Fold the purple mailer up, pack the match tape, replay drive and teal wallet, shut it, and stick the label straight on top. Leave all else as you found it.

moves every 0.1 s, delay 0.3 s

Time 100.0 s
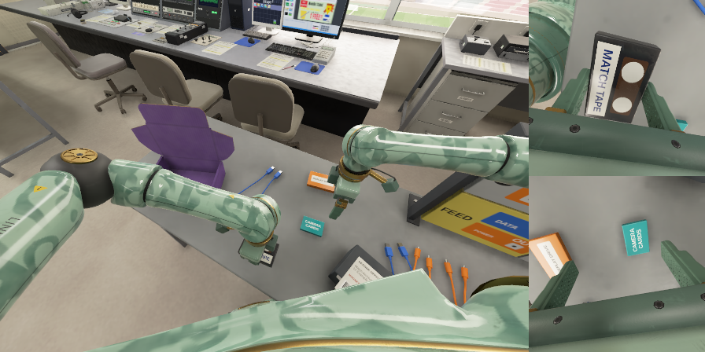C553 R554622318500600499464499407104e618555287 L497638286500600501535499594064e429558290 E489553

R511508544 L500498500500482500500
R510507540 L500498500500481500500
R509505533 L500498499500481500500
R507504526 L500498499500482500500
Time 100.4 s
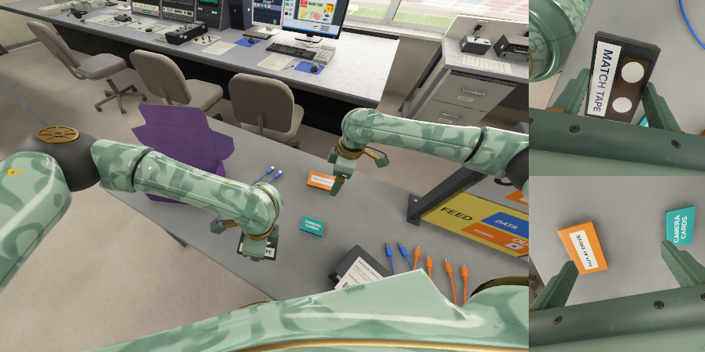C553 R559626338500600499464499407104e612557292 L497630286500600501514499599064e429551292 E489553

R503502515 L500498499500482500500
R500500505501499499500 L500497500500482500500
L500497500500482500500
R500499499501500500500 L500498499500482500500
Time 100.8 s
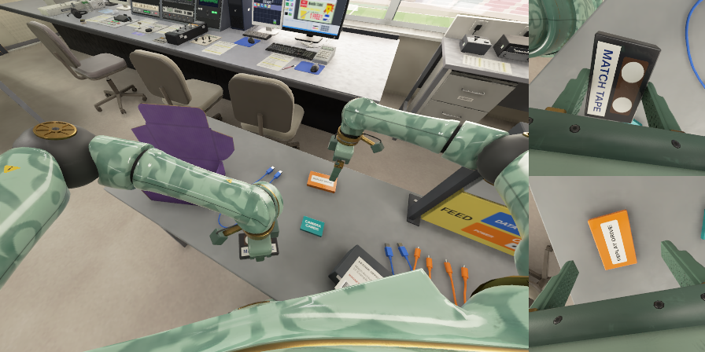C553 R564629353500600499464499407104e606560297 L497629286500600500485500599064e430549292 E489553

L500498499500482500500
L500498500501482500500e499500500
L499498500501481500500
L499498499500482500500
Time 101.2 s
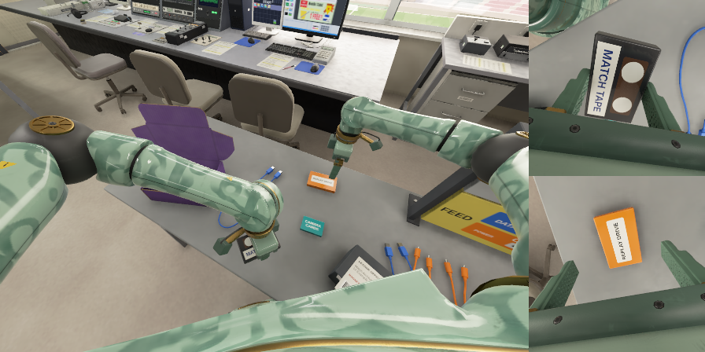C553 R564629355500600500464500407104e605560297 L498628286500600500454500589064e431547293 E489553

L500498499500482500500
L500498500500482500500
L500498500500482500500
L500498500500481500500
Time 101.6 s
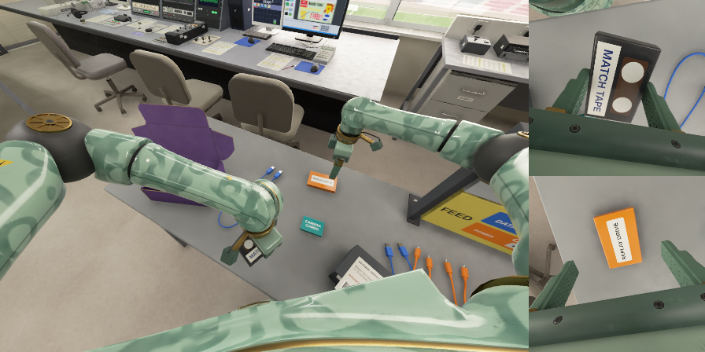C553 R564629355500600500464500407104e605560297 L497628286500600500434500575064e430546293 E489553

L500498499501481500500
L500498499501482500500
L500498499500482500500
L500498500500482500500
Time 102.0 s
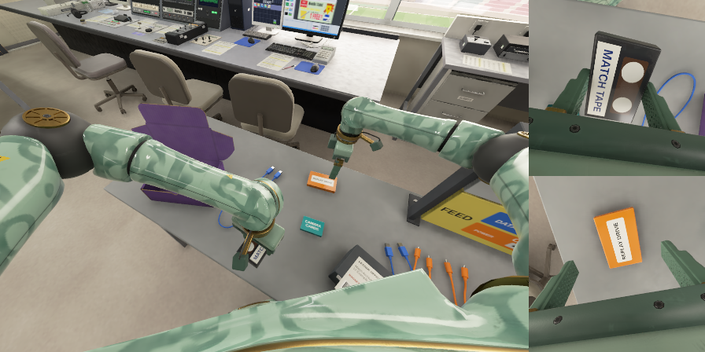C553 R564629355500600500464500407104e605560297 L497627286500600500415500553064e431544293 E489553

L500498500500482500500
L500498499500482500500
L500497499500482500500
L500497500501481500500
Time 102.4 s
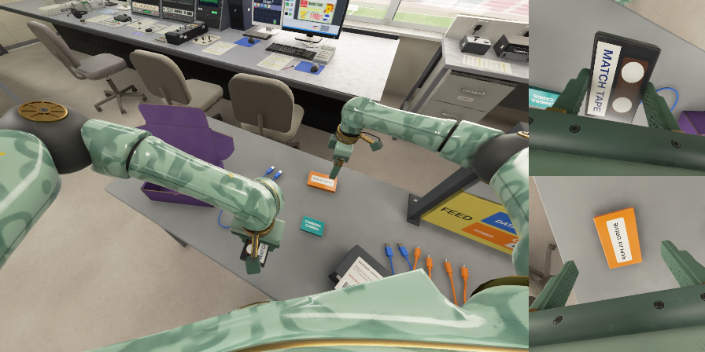C553 R564629355500600500464500407104e605560297 L497627286500600500403500523064e432542293 E489553

L500497500501482500500
L500497499500483500500
L500498499500490500500
L500499500500497500500
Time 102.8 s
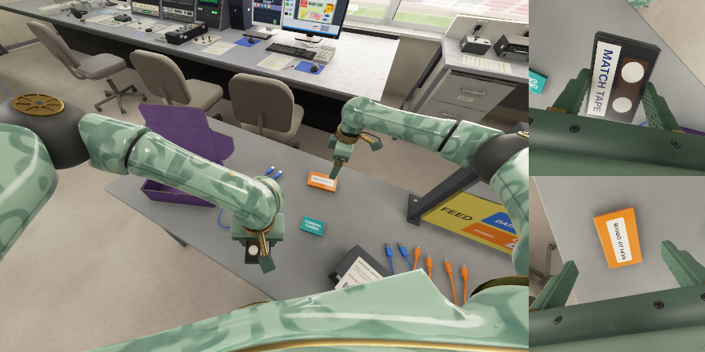C553 R564629355500600500464500407104e605560297 L497626286500600500400500494064e433539293 E489553

hold
hold
R497512501500499500500 L499500499
R493525502
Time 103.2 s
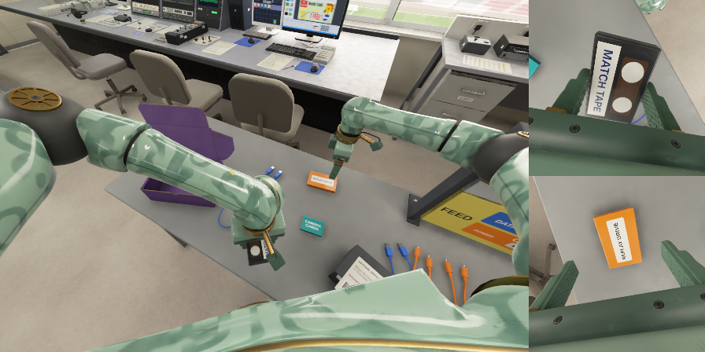C553 R564629355500600500464500407104e605560297 L498625286499600500402499482064e433538293 E489553

R491533502500498500500
R492536502500497500500 L500499500
R494534500
R496530499501500500500
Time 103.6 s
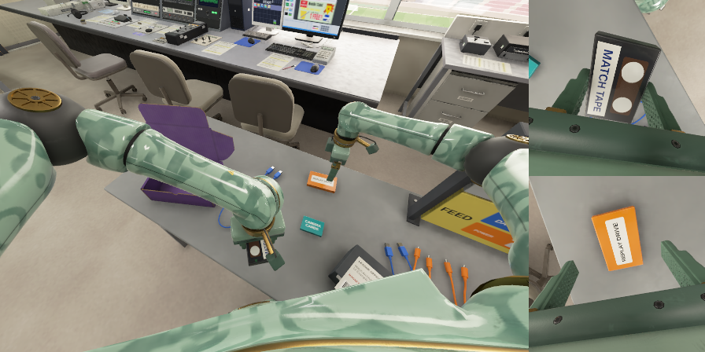C553 R562636355500600500465500406104e601565298 L497625286500600500402499482064e433539293 E489553

R498525500
R500520500
R501511499
hold
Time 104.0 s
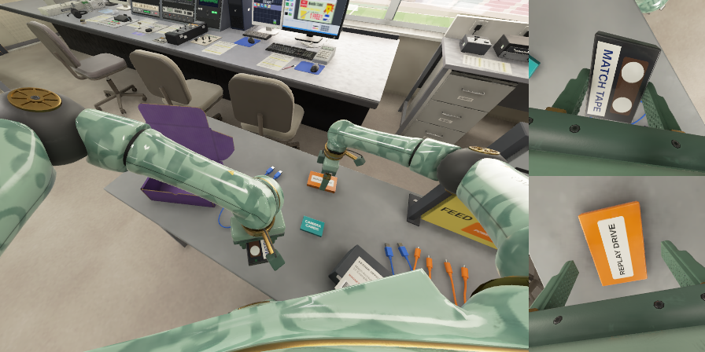C553 R560650356500600500467500405104e596570299 L497625286500600500402499482064e433538293 E489553

hold
R500499500500500500496
hold
R499499500500500500496
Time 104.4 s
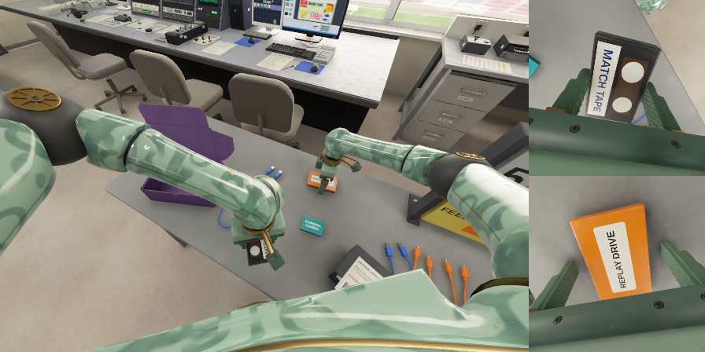C553 R560655356500600500467500406104e594573298 L497625286500600500402499482064e433538293 E489553

R500499499
R500499499500500500496
hold
R500500500500500500496
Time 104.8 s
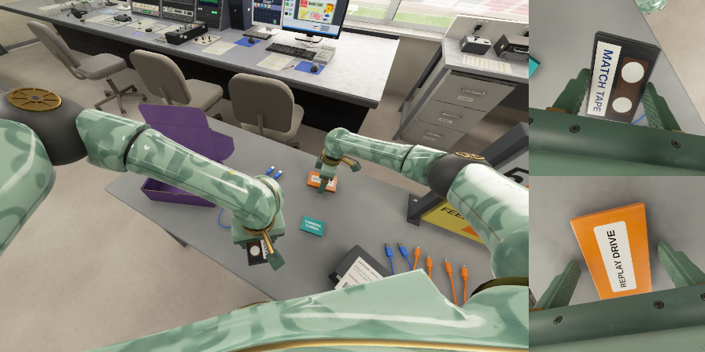C553 R559655356500600500467500406097e594573298 L497625286500600500402499482064e433538293 E489553

hold
R500500499500500500496
R500499499
R500499500500500500496
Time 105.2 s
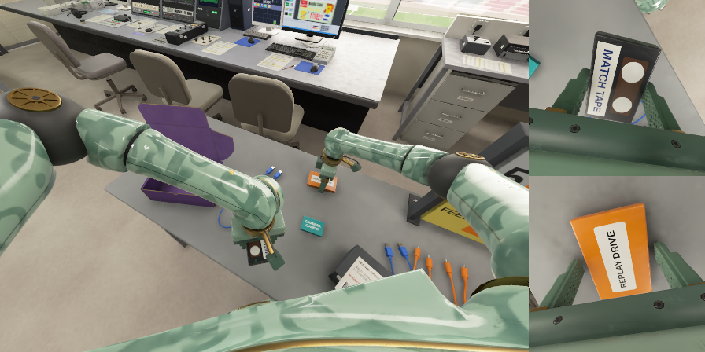C553 R559655356500600500467500406089e594573298 L497625286500600500402499482064e433538293 E489553

hold
R500500499500500500496
R500499499
R500499500500500500496
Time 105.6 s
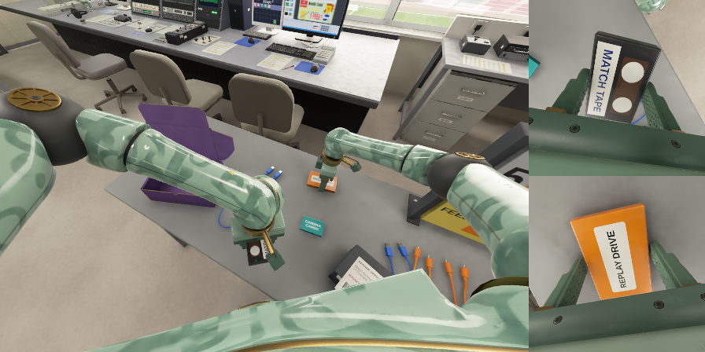C553 R559655356500600500467500406081e594573298 L497625286500600500402499482064e433538293 E489553

hold
R500500500500500500496
hold
R500500499501500500496
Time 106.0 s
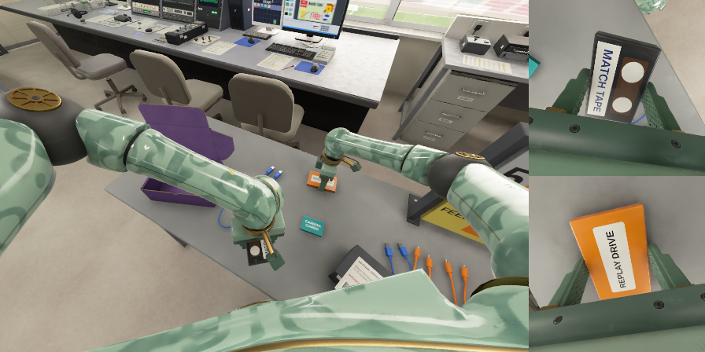C553 R559655356500600500467500406073e594573298 L497625286500600500402499482064e433538293 E489553

hold
hold
hold
R500484500500503500500 L492498511e488501499
R500467499500506500500e512482502 L483496523e478501498
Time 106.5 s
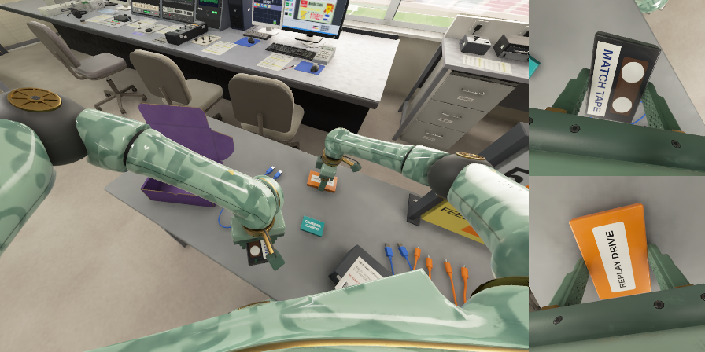C553 R559655356500600500467500406072e594573298 L497625286500600500402499482064e433539293 E489553

R499456497500508500500e516476502 L477495530
R498452493500510500500 L474494534
R497459485499513500500 L472494536
R496469478499516500500 L472494537
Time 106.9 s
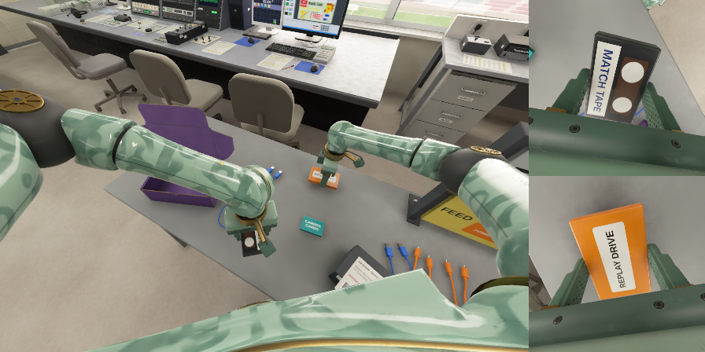C554 R559646355500600500462500408072e597570298 L492624293500600500402500482064e428539293 E489553

R494479471500517500500 L472494538
R493485466500518500500 L473494537
R493488464499518500500 L475495534
R493489463499518500500 L477495530
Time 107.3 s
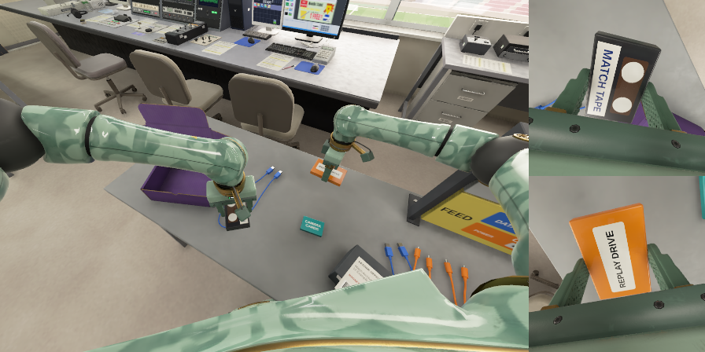C553 R558631348500600501443501418072e605561297 L480622309500600500402500482064e418538290 E489553

R493490462500518500500 L481495525
R493490462500518500500 L485496520
R493490461499518500500 L491498511
R493490462499518500500
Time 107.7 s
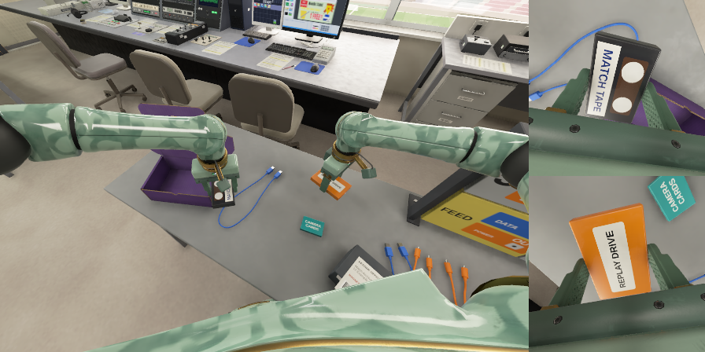C553 R554626330500600501421501439072e614557291 L469620325500600500402500482064e412539288 E489553

R492490462500518500500
R493490462500518500500
R494491466499516500500
R494492473499513500500 L500499500
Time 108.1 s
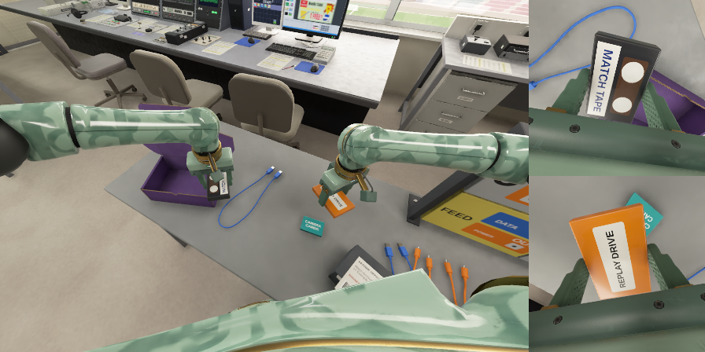C553 R551622313500600501407501463072e617554288 L466620328499600500402499482064e412539288 E489553

R496495484500508500500
hold
hold
hold
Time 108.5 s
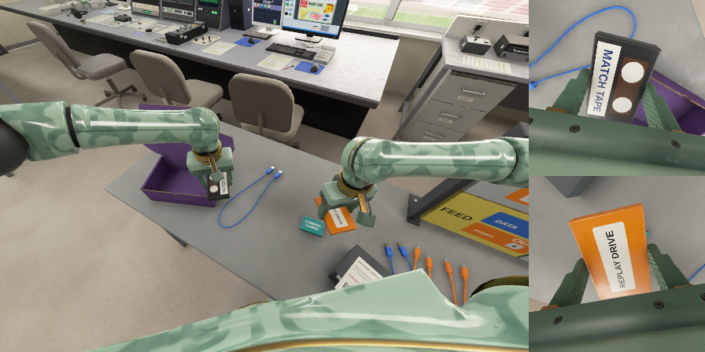C553 R548619302500600500402500481072e618554287 L466620329499600500402499482064e412539288 E489553

B501502499
B502509496
B505519491
B508529486
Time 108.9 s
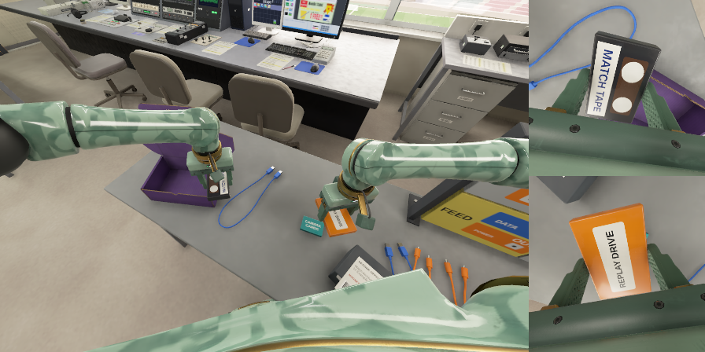C553 R548619302500600500402500482072e618554287 L466619329499600500402499482064e412539288 E489553

B510538481
B512546477
B514552474
B516557472
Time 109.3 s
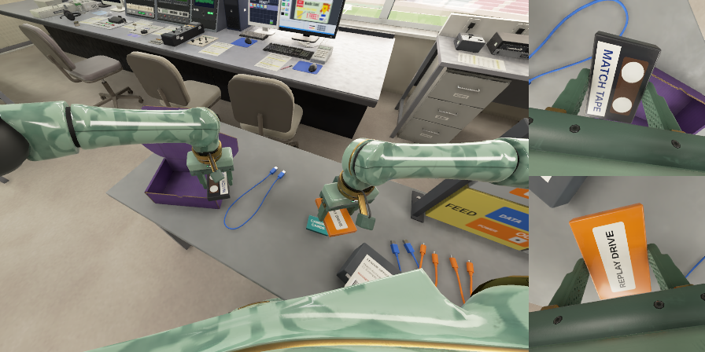C553 R548619302500600500402500482072e618554287 L466619329499600500402499482064e411539288 E489553

B517560470
B517562469
B518564469
B517562470
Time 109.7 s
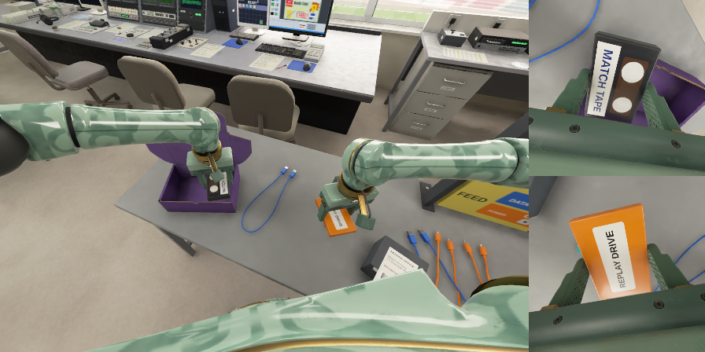C553 R548619302500600500402500482072e618554287 L466619329499600500402500482064e412539288 E489553

B517560470
B515555472
B514549475
B512543479
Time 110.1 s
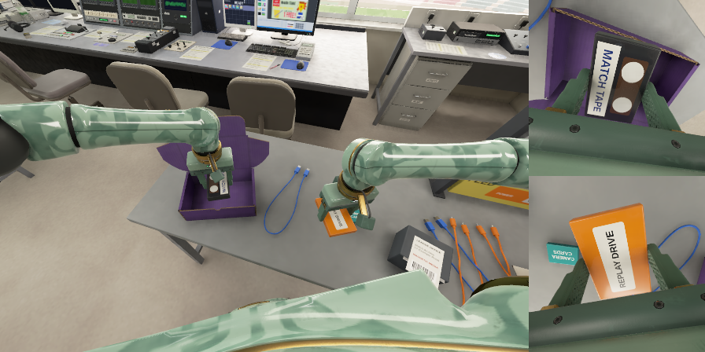C553 R549619302500600500402500482072e621554288 L466620329500600500402500482064e415539287 E489553

B509535483
B506525488
B504516492
hold
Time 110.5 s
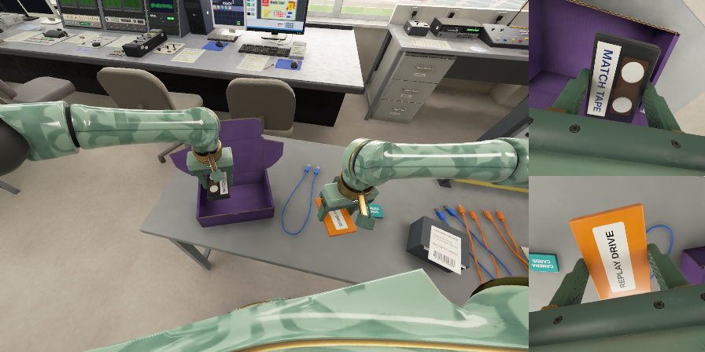C554 R549619302501600500402500482072e619554287 L467620329500600500402500482064e412539288 E489553

hold
hold
hold
hold
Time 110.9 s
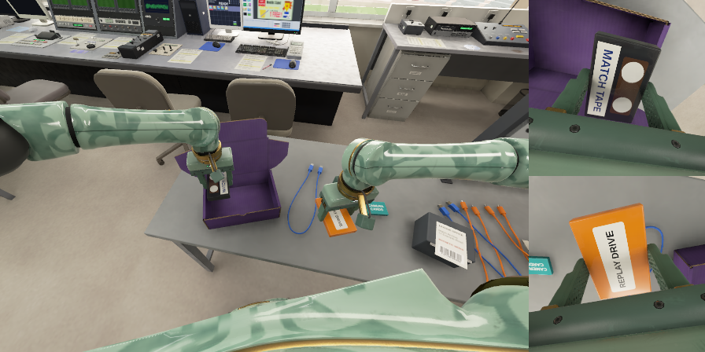C553 R549619302500600500402500482072e618554287 L466620329500600500402500482064e412539288 E489553

L500512501
L502525503
L503534504
L503539503500500499500
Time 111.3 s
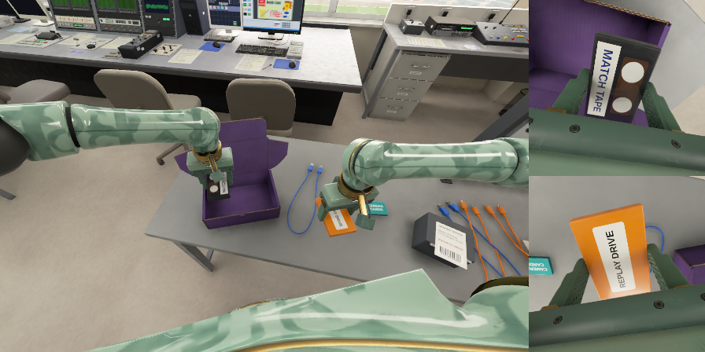C553 R548619302500600500402500482072e618554287 L466622329500600500402500482064e412541289 E489553

L501542502
L501541501
L500535500
L500529499501501500500
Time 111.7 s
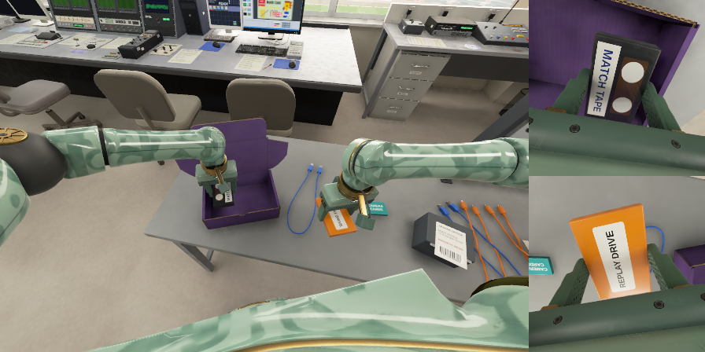C553 R548619302500600500402500482072e618554287 L467639330500600499402500481064e417553289 E489553

L500523499
L500518500501500500524
L500510500
hold
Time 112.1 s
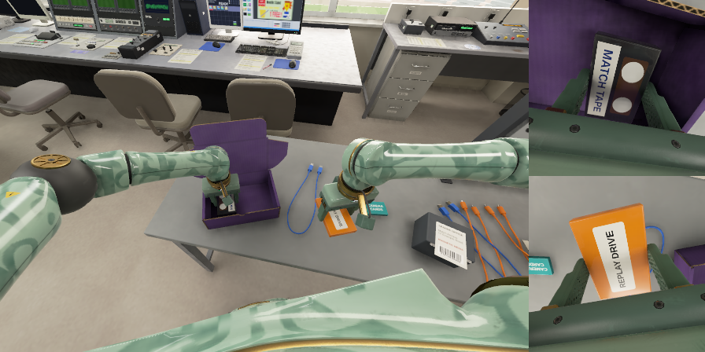C553 R548619302500600500402500482072e618554287 L467653330500600500402500482064e421563287 E489553

hold
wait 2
R487496507 L500484499
R473493515 L500467499
R463491519 L499457500e488469505
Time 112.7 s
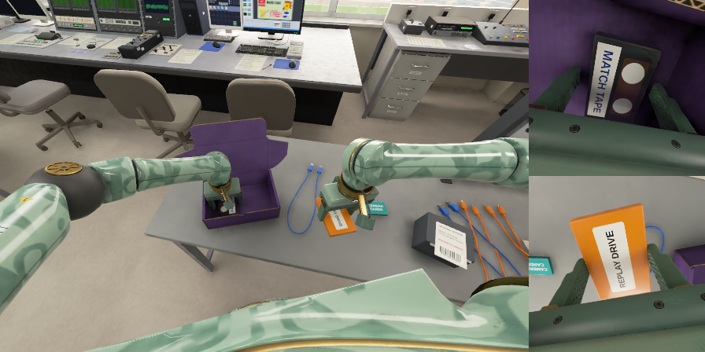C553 R548619302500600500402500482072e618554287 L467656330500600500402500482088e422564287 E489553

R459491521 L498453498499499500500e487465504
R458490523 L493452490
R458490523 L486458481
R456490523 L478470471
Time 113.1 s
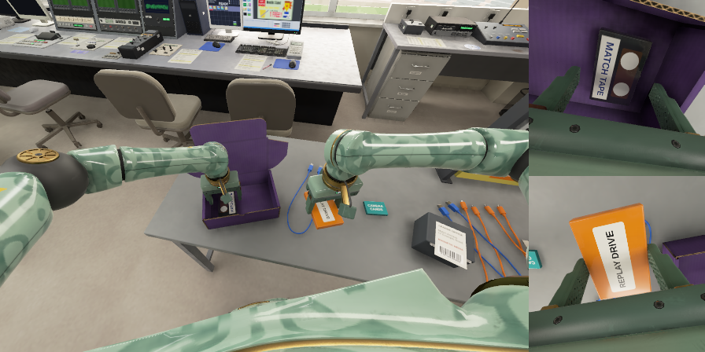C553 R538617308501600500402500482072e609555296 L467644330500600501402500482088e418556288 E489553

R457490522 L471483462
R457490522 L468491458
R458490523 L468494457
R461490522 L469495457
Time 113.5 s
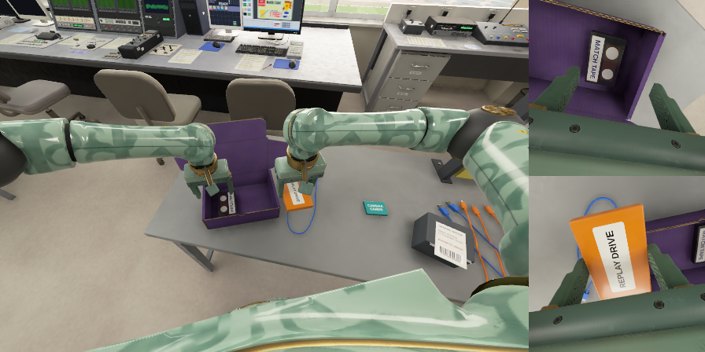C553 R519613318501600499402500482072e590554308 L461626323500600501402500481088e406542286 E489553

R465491519 L468495457
R470492516 L468495457
R477494512 L469495458
R488497507 L471495460499500500500
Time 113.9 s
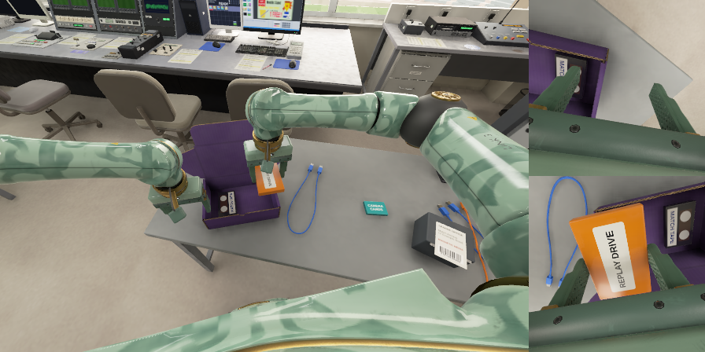C553 R499608329501600499402500482072e568551315 L446622303500600501402500482088e385537270 E489553

L473496463
R501499500 L478497469
L483497476
L490499486
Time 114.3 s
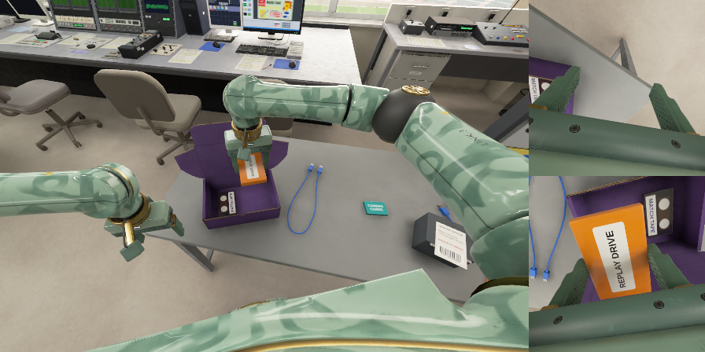C553 R491607334500600499402500482072e561550315 L432620286500600501402501482088e371537252 E489553

hold
hold
L500499500
hold
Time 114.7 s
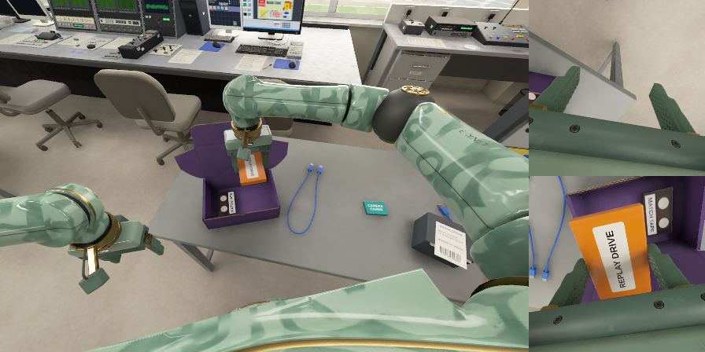C553 R491607334500600500402500482072e561550315 L426620278500600500402500482088e368537244 E489553

hold
R500514500e499513498
R500529500
R501536499
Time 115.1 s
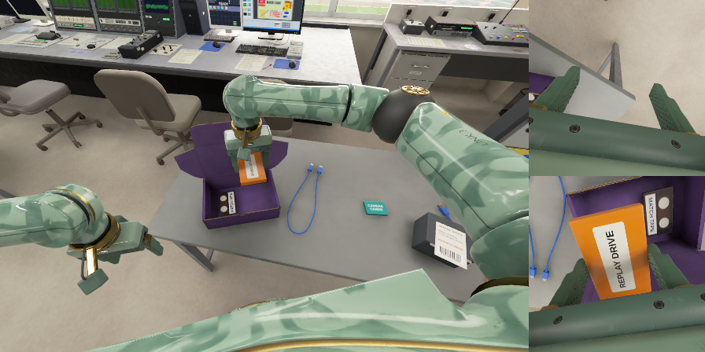C553 R491607334500600500402500482072e561550315 L425620278500600500402500482088e367537244 E489553

R500536499
R500534498
R500526499
R500514500
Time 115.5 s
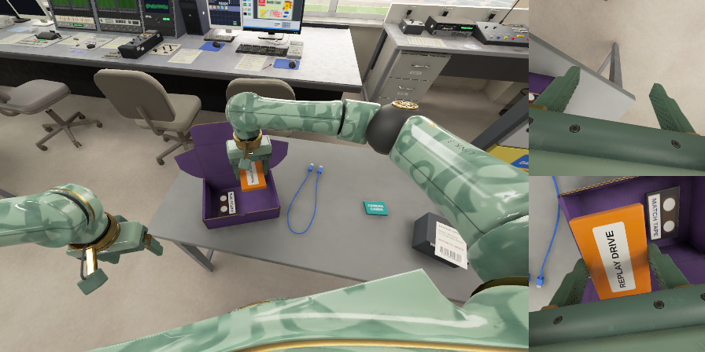C553 R491617334500600499402500482072e560558314 L425619277500600500402500482088e367537244 E489553

R500504500
hold
hold
hold
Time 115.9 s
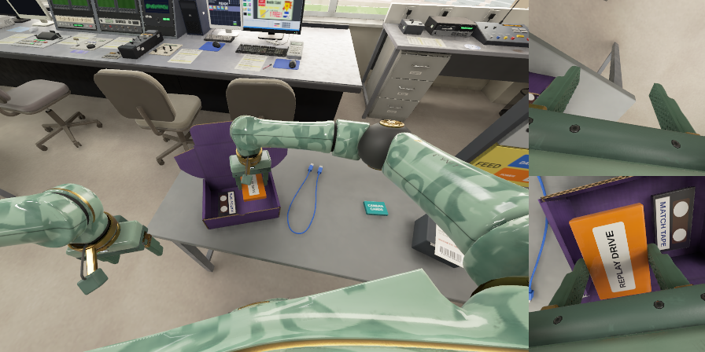C553 R491629334500600500402500482072e559565311 L425619277500600500402500482088e367537244 E489553

hold
R501498499
hold
R501499500
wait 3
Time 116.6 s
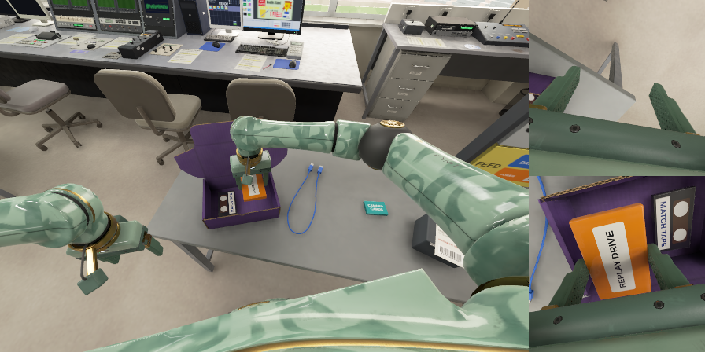C553 R491629334500600500402500482072e559565312 L425619277500600500402500482088e367537244 E489553

R500511501
R499524503
R499533502
R500536501
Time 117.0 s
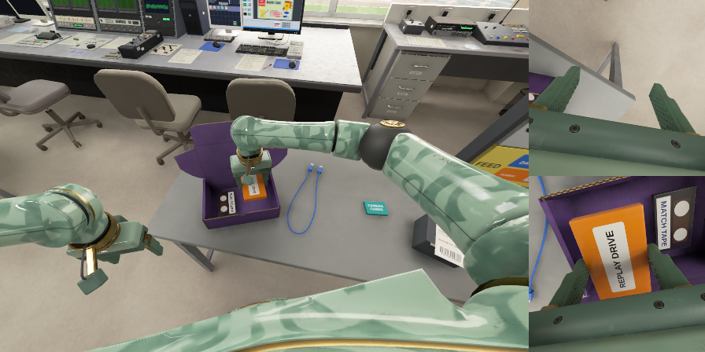C553 R491629334500600500402500482072e559565312 L425619278500600500402500482088e367537244 E489553

R500534500
R500530500
R500524500
R500518499501500500524
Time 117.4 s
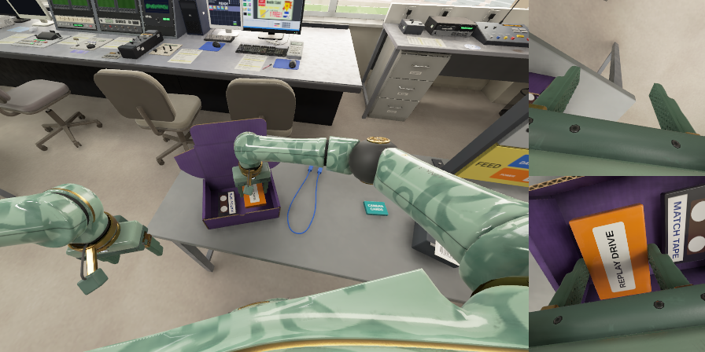C553 R491644335500600499402500482072e556572308 L425619277500600500402500482088e367537244 E489553

R500509499
hold
R501500500
hold
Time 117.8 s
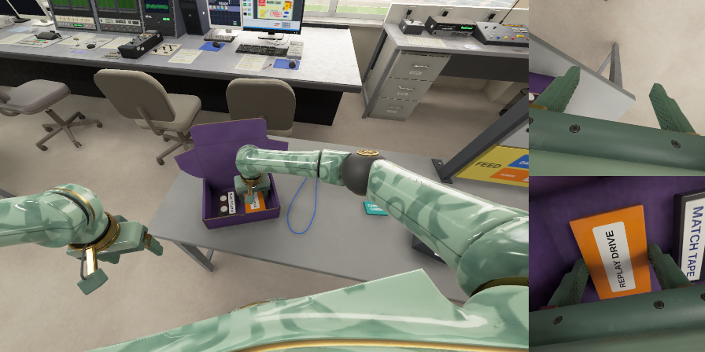C553 R491655335500600500402500482096e553578305 L425619278500600500402500482088e367537244 E489553

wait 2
R500484500500503500500
R500468500500505500500
R500457500500506500500
R502452499500507500500
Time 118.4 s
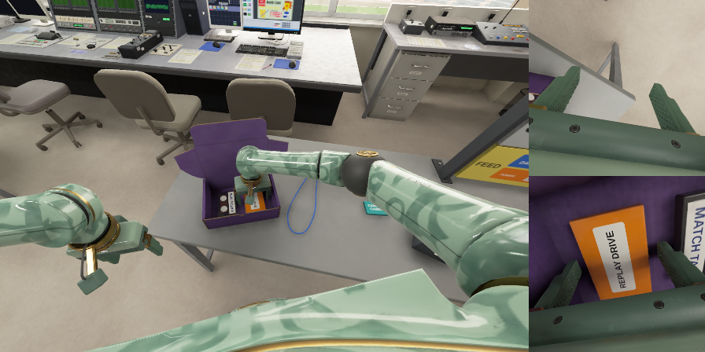C553 R491654335500600500402500482096e554577306 L425619277500600500402500482088e367537244 E489553

R511453498499507500500
R523460497499507500500
R537475496500505500500
R547489495500503500500
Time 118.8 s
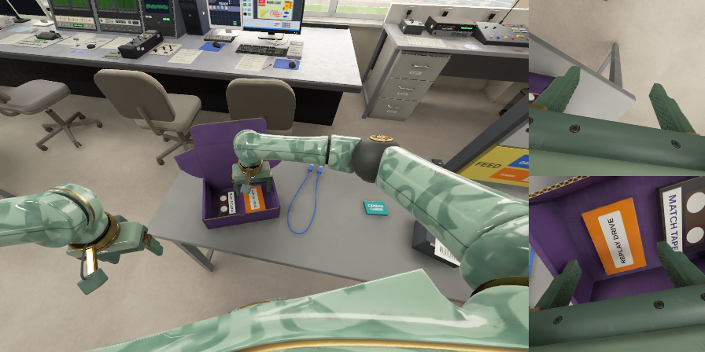C553 R491637335500600501400500491096e558570309 L425619278500600500402500482088e367537244 E489553

R551498493499502500500
R552501493499502499504
R552502493
R552502493499501500500
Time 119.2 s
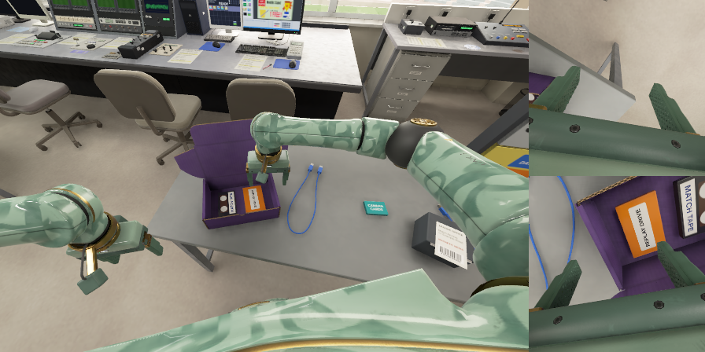C553 R509625333499600501400499499096e580562309 L425619277500600500402500482088e367537244 E489553

R552502494499502500500
R552502494
R551501494499501499500
R551501493499502499506
